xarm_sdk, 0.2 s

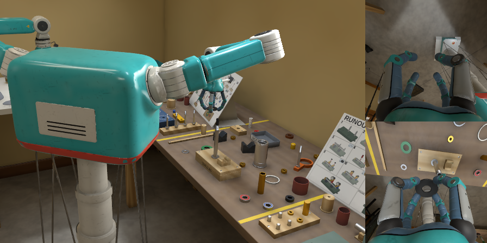R 406 -324 250, 1 1 -100, -100 -8 -1, 39, tips 0 -25 123, 27 0 123, 0 27 123, -26 0 123. L 349 393 326, 1 0 -100, 72 -70 1, 50, tips 0 32 123, 32 0 123, 0 -31 123, -32 0 123. Base. Camera -1008 -594 771, 89 25 -38, 28 -96 3
right.set_servo_cartesian([406.3, -323.9, 249.9, -179.5, 0.7, -85.5])
right.set_gripper_position(264)
right.move_thumb(0.0, -25.5, 122.9)
right.move_index(27.2, 0.0, 122.7)
right.move_middle(0.0, 27.1, 123.1)
right.move_ring(-25.7, 0.0, 122.8)
left.set_servo_cartesian([349.1, 393.2, 326.4, 179.7, -0.5, 45.7])
left.set_gripper_position(335)
left.move_thumb(0.0, 31.9, 123.1)
left.move_index(31.8, 0.0, 123.1)
left.move_middle(0.0, -31.2, 123.3)
left.move_ring(-31.8, 0.0, 123.1)
base.move(0.0, 0.0, 0.0)

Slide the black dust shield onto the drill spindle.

right.set_servo_cartesian([389.6, -348.2, 244.8, -180.2, 0.4, -85.2])
right.set_gripper_position(164)
right.move_thumb(0.0, -19.0, 120.5)
right.move_index(18.5, 0.0, 120.2)
right.move_middle(0.0, 16.6, 119.7)
right.move_ring(-17.6, 0.0, 120.2)
left.set_servo_cartesian([349.1, 393.4, 326.4, 179.6, -0.6, 45.7])
left.set_gripper_position(336)
left.move_thumb(0.0, 31.3, 123.5)
left.move_index(31.3, 0.0, 123.3)
left.move_middle(0.0, -31.5, 123.4)
left.move_ring(-31.3, 0.0, 123.3)
